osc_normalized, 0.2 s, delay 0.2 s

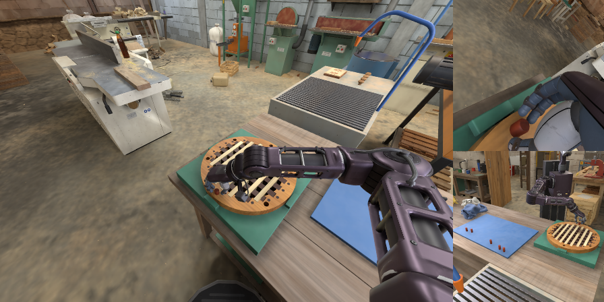R 415 36 81, 2 5 -100, 35 93 5, 24, tips 13 20 104, 20 57 105, 5 57 105, -8 34 53, -18 33 48. Base. Camera 133 -1 537, 71 1 -70, 2 -100 0

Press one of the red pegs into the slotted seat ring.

[0.012, 0.038, 0.028, 0.000, 0.000, 0.000, 0.44, 0.000, 0.000, 0.000, 0.000, 0.000, 0.000, 0.000, 0.000, 0.000, 0.000, -0.002, 0.006, 0.003, -0.002, 0.006, 0.000, 0.000, 0.000]
